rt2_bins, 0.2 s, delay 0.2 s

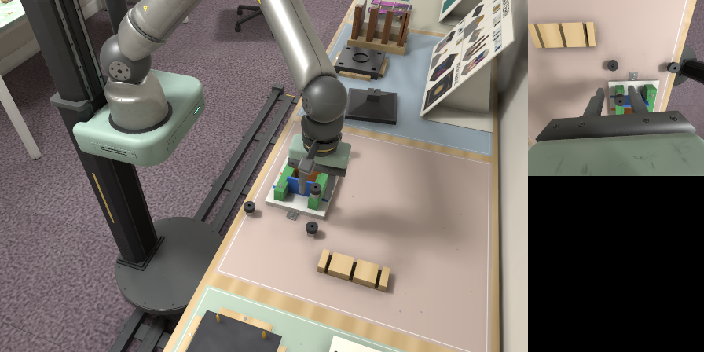R 550 -151 105, 0 0 -100, -100 -4 0, 43. Camera 661 -758 754, -25 66 -71, 94 33 -2

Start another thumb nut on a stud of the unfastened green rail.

0 130 121 128 128 128 193 155
